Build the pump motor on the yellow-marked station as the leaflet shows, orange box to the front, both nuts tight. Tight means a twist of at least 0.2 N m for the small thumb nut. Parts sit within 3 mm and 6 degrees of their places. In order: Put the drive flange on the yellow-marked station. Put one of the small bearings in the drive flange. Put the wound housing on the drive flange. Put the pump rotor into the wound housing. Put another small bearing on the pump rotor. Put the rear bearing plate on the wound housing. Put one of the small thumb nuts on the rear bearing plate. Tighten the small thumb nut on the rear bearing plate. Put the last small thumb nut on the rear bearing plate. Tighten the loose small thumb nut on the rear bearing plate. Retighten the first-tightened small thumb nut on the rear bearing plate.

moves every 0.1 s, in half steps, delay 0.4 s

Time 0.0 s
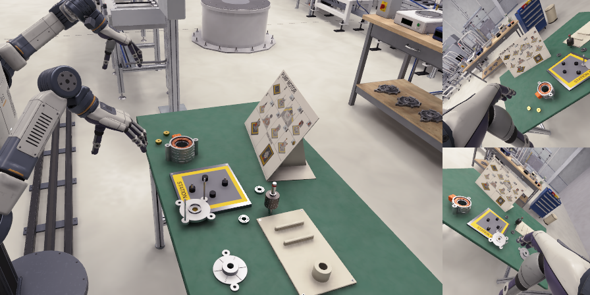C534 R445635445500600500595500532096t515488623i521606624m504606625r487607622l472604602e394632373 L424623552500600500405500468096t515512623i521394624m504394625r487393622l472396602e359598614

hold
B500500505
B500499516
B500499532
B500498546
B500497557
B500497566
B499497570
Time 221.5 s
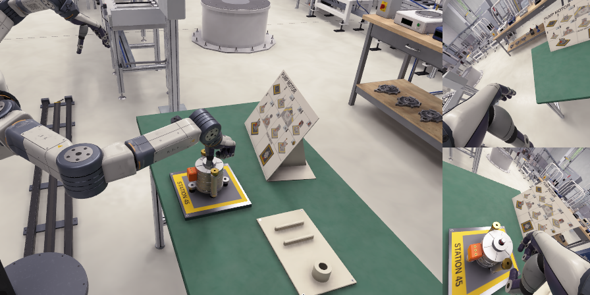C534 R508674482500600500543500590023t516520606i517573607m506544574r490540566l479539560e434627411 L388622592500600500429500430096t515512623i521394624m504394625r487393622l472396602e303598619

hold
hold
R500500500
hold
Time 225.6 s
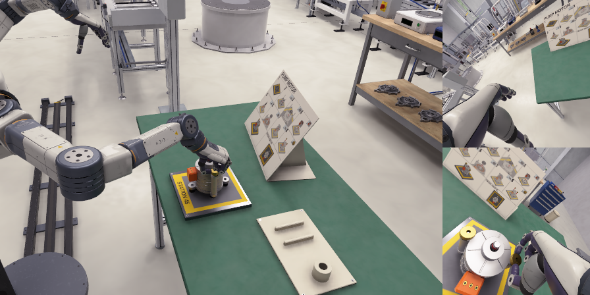C534 R507684482500600500598500520011t515529606i520565608m506545563r490542556l478541551e433629409 L388623592500600500429500430096t515512623i521394624m504394625r487393622l472396602e303597619

R500502500499550502500
R500502500497548501500
R500502500498532499500
Rt510519490
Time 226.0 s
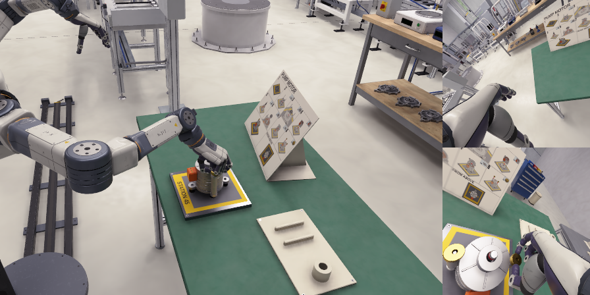C534 R507683482500600501599500487011t514529606i520565609m506545563r490543556l478541551e437627414 L388623592500600500429500430096t515512623i521394624m504394625r487393622l472396602e303597619

hold
hold
hold
hold
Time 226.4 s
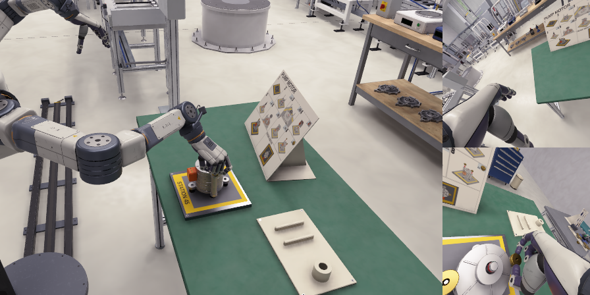C534 R507683482500600500591500459010t513529606i520564608m506545563r490543556l478541551e441626420 L388623592500600500429500430096t515512623i521394624m504394625r487393622l472396602e303597619

Rt507515493i501483491
Rt503505498i500494498
Rt500499500i500501500
Rt500496501i501503500
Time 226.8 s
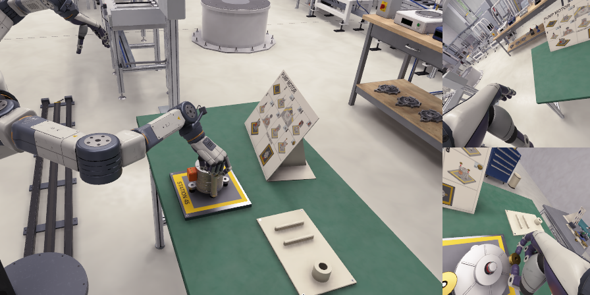C534 R507683481501600500591499458010t515529606i520564608m506545563r490543556l478541551e441626420 L388622591500600500429500430096t515512623i521394624m504394625r487393622l472396602e303597619

Rt499494501i500505500
Rt500491501i498510499m500499505r500498504l500500503
Rt501494500i497507499m500498507l500499503
Rt502498499m500499507r500498507l501498506
R500500500500496500500i499500500m500500506
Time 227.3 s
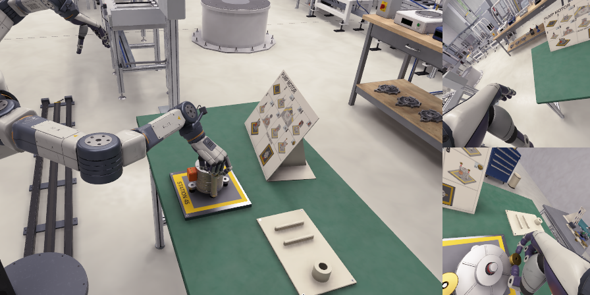C534 R507684482501600500591499458014t515526607i520566608m506545563r490543556l478541551e441626421 L388623592500600500429500430096t515512623i521394624m504394625r487393622l472396602e303597619

R502500501500480500500r500500504l500500503
R502500501500458500500r500500502l500500502
R500500500499438502500m500500501r500500502
R499500497502426501500r500500502
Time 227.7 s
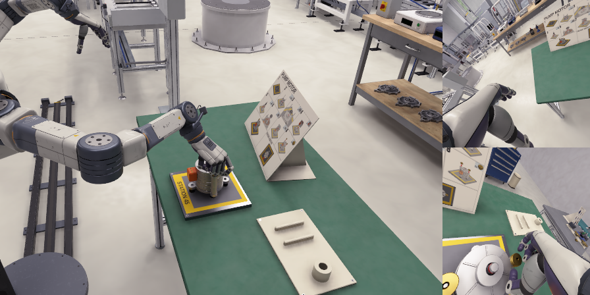C534 R507684482501600500591499458024t516520607i517574608m506543571r490540562l479540556e441626421 L388623592500600500429500430096t515512623i521394624m504394625r487393622l472396602e303597619

R501500498502420501500l500500501
R500500500501420498500
R502500501501424498500
R503500499501430498500
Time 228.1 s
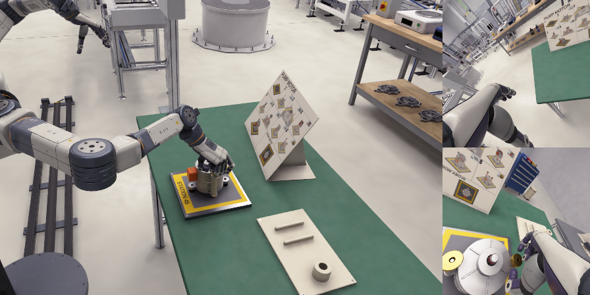C534 R507684482500600499599500489023t517520607i517574608m506543574r490540565l479539559e438627416 L388623592500600500429500430096t515512623i521394624m504394625r487393622l472396602e303597619

R503498499502442501500
R501498498502458501500
R500500500500476500500
hold
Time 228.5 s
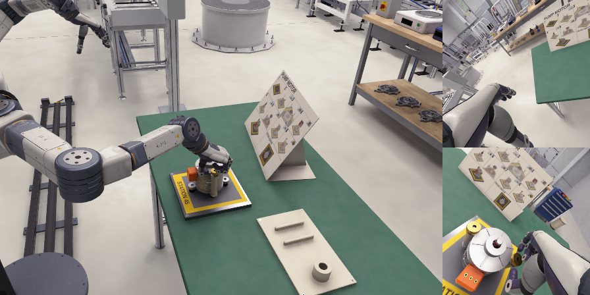C534 R507684482500600499591500541023t517521606i517574608m506543574r490540566l478539560e433629408 L388623592500600500429500430096t515512623i521394624m504394625r487393622l472396602e303597619

hold
R500500500
hold
hold
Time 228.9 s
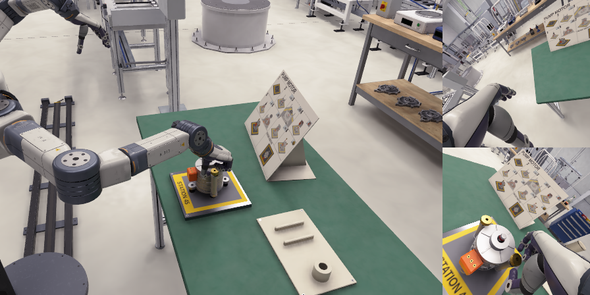C534 R508684482500600500578500563023t517521606i517574608m506543574r490540566l478539560e432630407 L388623592500600500429500430096t515512623i521394624m504394625r487393622l472396602e303597619

Rt500505500i500495500
hold
Ri500495500
Ri501495500
Rt501501500i501495500
Rt501502500i501495500
Rt501503500i499500500
